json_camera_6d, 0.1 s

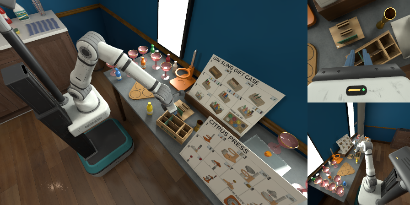R 125 51 897, 38 45 81, 35 74 -58, 24. Base. Camera 857, 0 -62 -79
{"arm": {"position": [0.125, 0.051, 0.897], "rotation": [0.858, -0.499, -0.126, 0.346, 0.740, -0.576], "gripper": 0.024}, "base": [0.000, 0.000, 0.000]}

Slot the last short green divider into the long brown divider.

{"arm": {"position": [0.133, 0.046, 0.900], "rotation": [0.899, -0.377, -0.220, 0.178, 0.777, -0.604], "gripper": 0.025}, "base": [0.000, 0.000, 0.001]}
